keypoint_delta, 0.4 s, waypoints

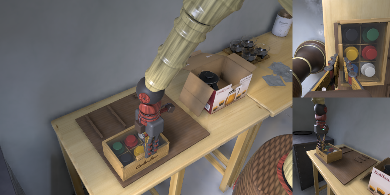R 18 785 591, 0 100 0, -58 0 81, 11. Camera 1640, 1 67 74, 100 -1 0

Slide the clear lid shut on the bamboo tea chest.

R500500500515499480485499521
